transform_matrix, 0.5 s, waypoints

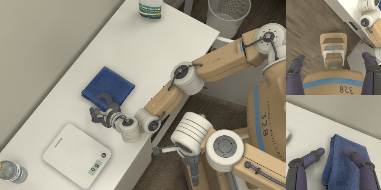R 617 -331 786, 48 -71 -52, -63 -69 35, 39, tips 0 -28 146, 0 27 147. L 362 -7 1111, -7 0 -100, 0 -100 0, 126, tips 0 75 146, 0 -74 147. Camera 490 146 1996, -5 -37 -93, -98 20 -3
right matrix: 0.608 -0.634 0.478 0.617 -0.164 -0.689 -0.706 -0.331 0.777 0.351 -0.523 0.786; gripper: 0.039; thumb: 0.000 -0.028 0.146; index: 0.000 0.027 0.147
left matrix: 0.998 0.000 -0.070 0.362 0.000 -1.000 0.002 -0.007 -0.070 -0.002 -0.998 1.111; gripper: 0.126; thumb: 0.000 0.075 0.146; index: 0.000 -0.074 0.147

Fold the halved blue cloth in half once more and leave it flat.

right matrix: 0.555 -0.680 0.479 0.597 -0.234 -0.680 -0.695 -0.341 0.798 0.274 -0.537 0.759; gripper: 0.015; thumb: 0.000 -0.020 0.145; index: 0.000 0.017 0.145
left matrix: 0.998 0.000 -0.070 0.361 0.000 -1.000 0.003 -0.008 -0.070 -0.003 -0.998 1.111
